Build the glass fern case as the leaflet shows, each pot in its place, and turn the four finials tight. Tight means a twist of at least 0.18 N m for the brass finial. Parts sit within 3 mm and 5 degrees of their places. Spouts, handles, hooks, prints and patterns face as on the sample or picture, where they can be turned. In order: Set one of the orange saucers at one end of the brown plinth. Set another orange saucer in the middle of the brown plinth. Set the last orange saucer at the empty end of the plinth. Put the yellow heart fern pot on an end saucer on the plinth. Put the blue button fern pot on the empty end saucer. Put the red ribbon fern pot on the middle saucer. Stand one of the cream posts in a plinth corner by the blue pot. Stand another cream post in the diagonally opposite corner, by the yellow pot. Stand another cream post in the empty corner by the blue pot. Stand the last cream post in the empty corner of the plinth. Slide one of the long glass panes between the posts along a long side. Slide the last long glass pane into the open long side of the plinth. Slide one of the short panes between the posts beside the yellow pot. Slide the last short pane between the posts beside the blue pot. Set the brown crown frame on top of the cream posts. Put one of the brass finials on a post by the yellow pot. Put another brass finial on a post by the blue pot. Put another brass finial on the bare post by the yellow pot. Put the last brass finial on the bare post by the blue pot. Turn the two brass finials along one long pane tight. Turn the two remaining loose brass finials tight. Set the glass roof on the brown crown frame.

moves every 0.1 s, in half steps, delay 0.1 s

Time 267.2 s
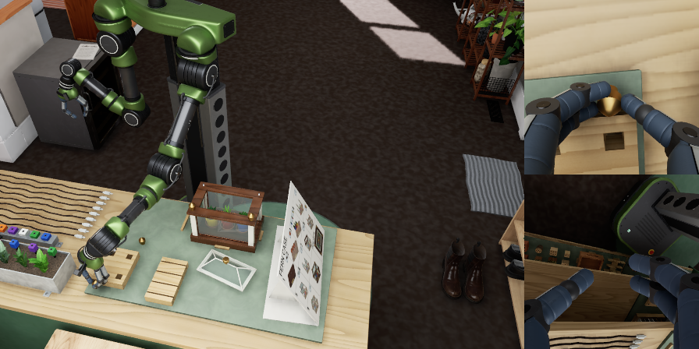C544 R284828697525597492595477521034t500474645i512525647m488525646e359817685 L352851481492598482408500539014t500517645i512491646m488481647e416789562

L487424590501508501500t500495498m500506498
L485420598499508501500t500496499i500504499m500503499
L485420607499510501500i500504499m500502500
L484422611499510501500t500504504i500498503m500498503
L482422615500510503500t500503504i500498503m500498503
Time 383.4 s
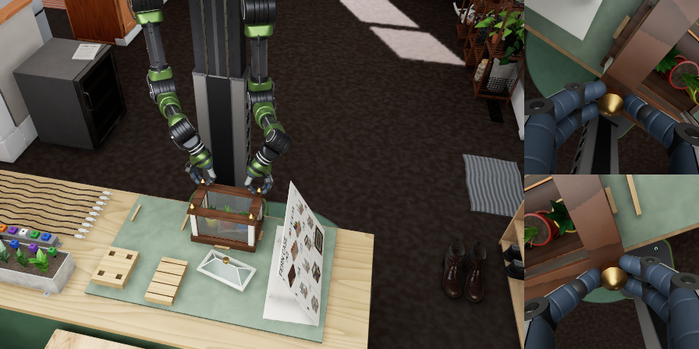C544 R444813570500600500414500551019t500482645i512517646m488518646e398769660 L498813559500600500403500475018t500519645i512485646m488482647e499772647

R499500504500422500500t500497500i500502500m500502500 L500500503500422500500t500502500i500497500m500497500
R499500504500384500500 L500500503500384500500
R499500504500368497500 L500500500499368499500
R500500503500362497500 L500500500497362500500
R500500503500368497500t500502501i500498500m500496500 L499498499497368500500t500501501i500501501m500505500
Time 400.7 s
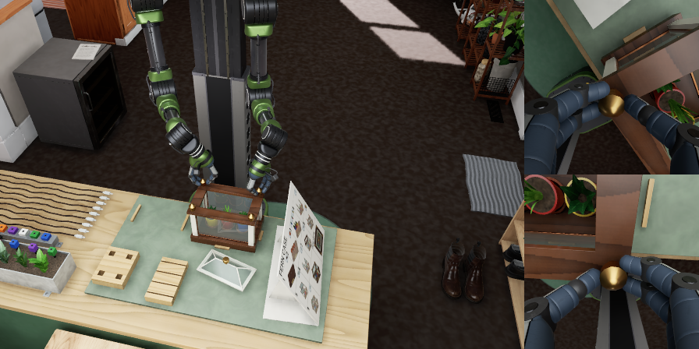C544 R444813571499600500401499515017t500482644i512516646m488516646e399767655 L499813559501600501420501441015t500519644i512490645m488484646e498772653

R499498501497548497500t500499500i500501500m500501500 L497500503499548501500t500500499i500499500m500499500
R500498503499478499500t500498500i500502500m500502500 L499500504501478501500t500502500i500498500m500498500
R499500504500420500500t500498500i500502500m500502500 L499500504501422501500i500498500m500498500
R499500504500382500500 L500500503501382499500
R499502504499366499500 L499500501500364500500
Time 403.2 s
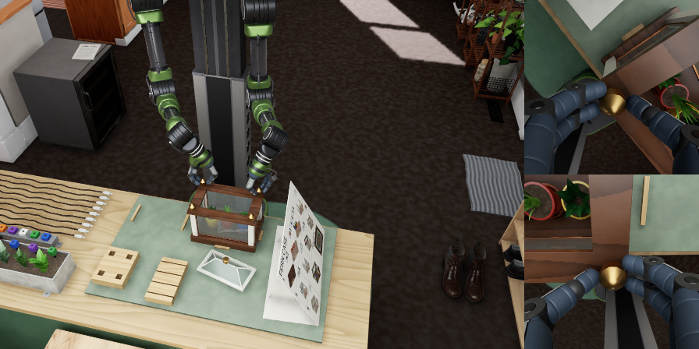C544 R444813571499600499400499493022t500480644i512519646m488519646e400766650 L499813559500600502434501425021t500522643i512486646m488481646e497773657

R500498503501402499500t500504499i500496499m500496499 L499498499494402500500t500499501i500502500m500502500
Rt500514495i500489496m500489496 L499498499496446499500t500487496i500511496m500511496
Rt500524489i500482493m500482493 Lt500476490i500519492m500518493
R500500503501502499500t500524489i500481492m500481492 L499500501499502499500t500477489i500519491m500519492
R499500501500542500500t500522490m500481492 L497500503500542500500t500478491i500517493m500520492
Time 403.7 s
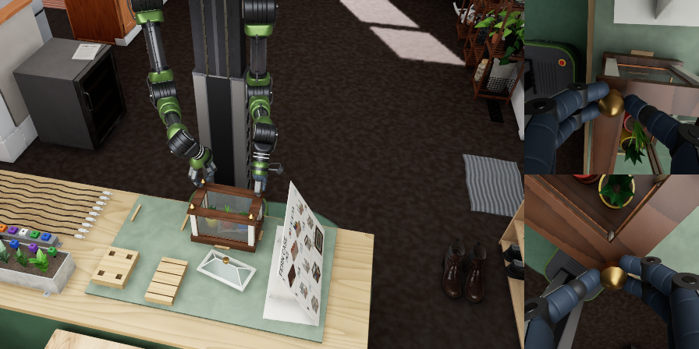C544 R444813571500600499417499444016t500483644i512516645m488517646e402763644 L499813559500600500481500402015t500519643i512489645m488483646e496773661

R499500501500584500500t500520491i500483493m500482493 L496498504500584500500t500480491i500516493
R499500501500618500500 L496498504500618500500t500481492i500515494m500519493
R499500501499634499500t500519492i500484494m500483493 L496498504499636501500t500481492i500514494m500517493
R499500501499640499500t500518492 L496498502497642503500t500482493i500513494
R499498501497634497500i500485494m500484494 L496498502497636503500t500483494i500512495m500516494
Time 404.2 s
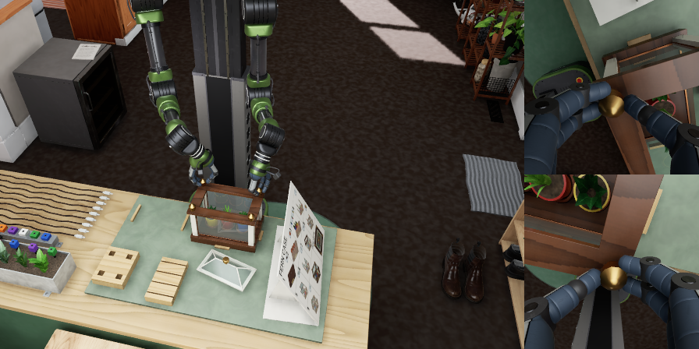C544 R444813571499600500400499496016t500483644i512515645m488516646e400766652 L499813559501600501433501426014t500519643i512491645m488484646e497773656

R499498501497598497500t500518493 L496498504497600503500t500484494m500515494
Lt500486495i500510496m500513495
Rt500517493 Lt500484494i500511495m500514494
Lt500485495m500514495
R500498503499502499500i500486495m500485494 Li500510496
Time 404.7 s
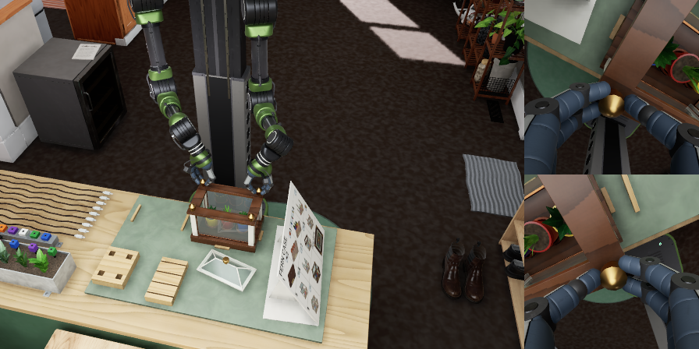C544 R444813570500600500416500554016t500483644i512515645m488516646e398769660 L499813559500600499402499480015t500519644i512490645m488484646e499772647

Lt500486495m500513495
Rt500516494 L499500504501500499500
Ri500486495 Lt500487495i500509496m500513495
Rt500515494m500486495 Lt500488495
R500500503i500487495 Lm500512495
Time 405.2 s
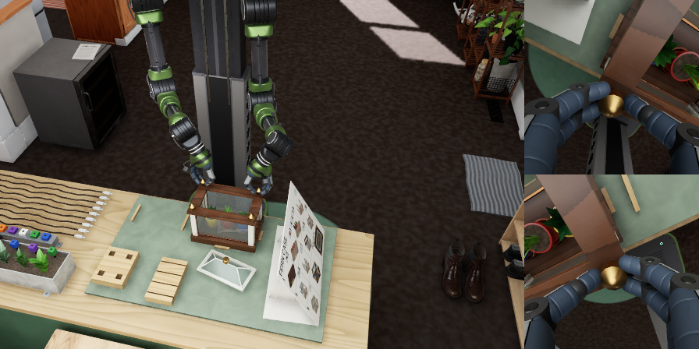C544 R444813570500600500417500555016t500483644i512515646m488516646e398769661 L498813559500600500402500481015t500519644i512490646m488484646e499772646

Rt500508498i500493498m500493498 L499500504500498500500t500494498i500505498m500506498
Rt500501500i500499500m500499500 Lt500500501i500500501m500501500
R500502503500476500500t500499500i500501500m500501500 L499500504500474500500t500501500i500498500m500499500
R499502504500434500500t500498500i500502500m500502500 L499502504500432500500t500502500i500497500m500497500
R499502504500396500500 L499502504500392500500t500502499
R499502504500372500500 L500502503500368500500
R499500504501362499500t500499499i500500499 L499500501499358499500
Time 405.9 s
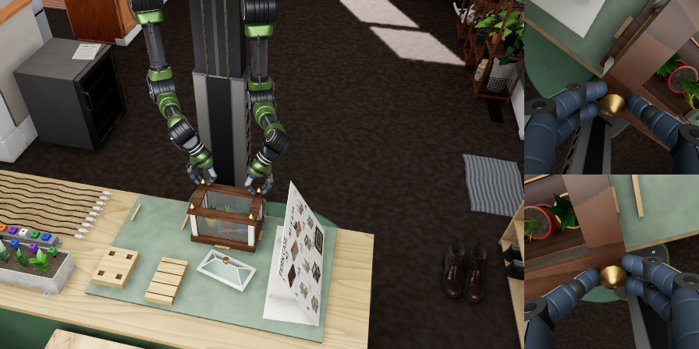C544 R444813571499600500402499522022t500480645i512518646m488519646e399767655 L499813559500600501415500447022t500523644i512487646m488481646e498772653

R499500504501358499500 L500500500499356499500
R499500501500382497500t500502500i500497500m500497500 L499498499496380499500t500499502i500499501m500504501
R500500503500424497500t500513496i500489497m500489496 L498498496494424500500
R500500503t500523491i500482494m500482493 L499498499t500498501m500503500
Lt500496500
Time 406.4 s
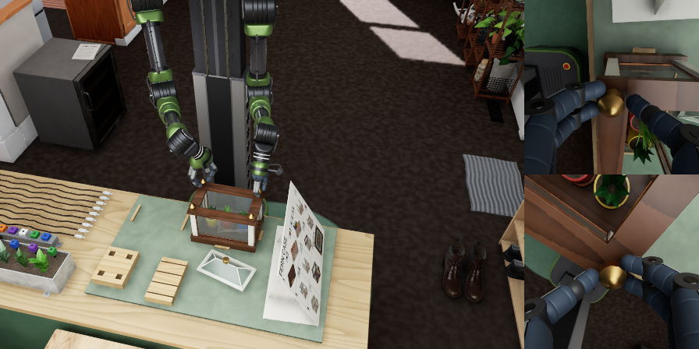C544 R444813571500600499415500448018t500481644i512517646m488517646e402763645 L499813559500600501476501403022t500522645i512485647m488482647e496773661

R499500501500522500500i500483493m500484494 L497500503499520499500t500499500i500501500m500503499
R500500500500564500500t500518492 L497502503500564500500t500492497i500508497m500509497
R499500501500604500500t500517493i500484494m500485495 L497502503500602500500t500489496i500510496m500511496
R499500501500628500500 L497500503499626501500t500492497i500506497m500508497
R499500501499638499500i500485494m500486495 L497498503499636501500i500506498m500508497
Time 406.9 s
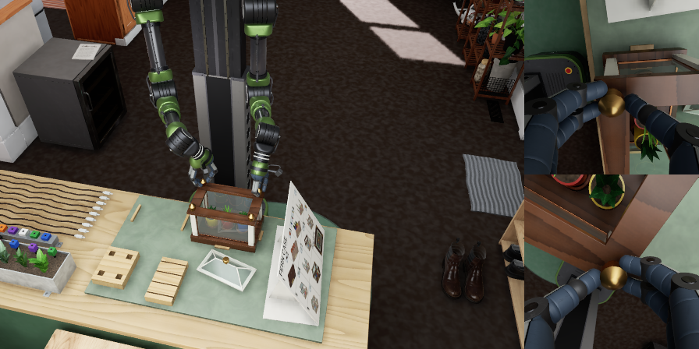C544 R444813571499600499405499468016t500483644i512516646m488516646e401765648 L499813559500600501456501410017t500520645i512488646m488484647e496773659

R500500500499640499500 L497498503499640501500t500492497m500509497
R500500500497616497500t500509497i500492498m500493498 L497498503499618501500t500495499i500503499m500504499
R500500500497574497500t500501500i500499500m500499500 L497498503499576501500t500499500i500499500m500499500
R499500501497512497500t500498500i500501500m500501500 L497498503499514501500t500501500i500498500m500498500
R500500503499448499500t500497500i500502500m500502500 L499500501500448500500t500502500i500497500m500497500
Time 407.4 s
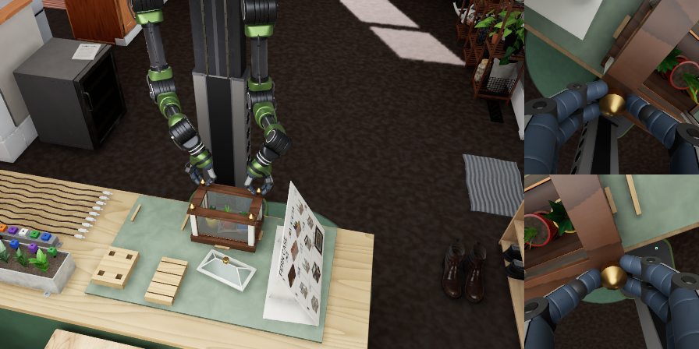C544 R444813570499600500413499550017t500482644i512517646m488517646e398769660 L499813559500600500404500473018t500521645i512487646m488484647e499772648

R499500504500400500500 L500500500500400500500t500503500i500497500m500497500
R499500504501372499500 L500500500500374500500
R499500504501362499500 L500500500499364501500
R500500503501358499500 L500500500497360500500t500499500i500495500m500498500
R500500503501382499500t500502501i500498500m500497500 L499500499497384500500t500496500i500501500m500504500
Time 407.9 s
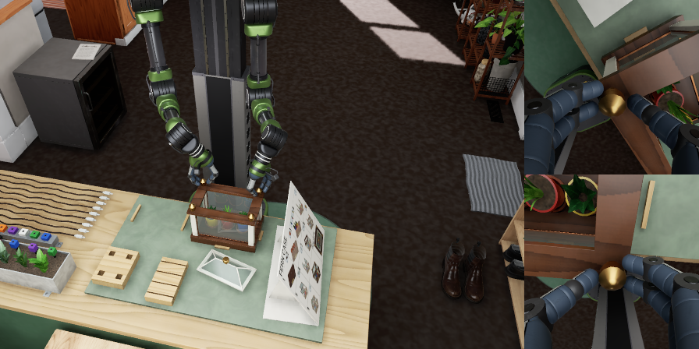C544 R444813571499600499400499493022t500479644i512518646m488519646e399766652 L499813559500600501435501424025t500524645i512484646m488480647e497773656

R500500503501426499500 L497498500494426500500
Ri500498500 Lt500496500
Rt500503499i500497499m500497499 L499500501497488500500t500499500i500499500m500502499
R499500501501520499500t500513495i500489496m500490496 L497500503500520500500t500494498i500504499m500506498
R499500501500564500500t500521490i500483493m500483493 L497502503501564499500t500492497i500505498m500508497
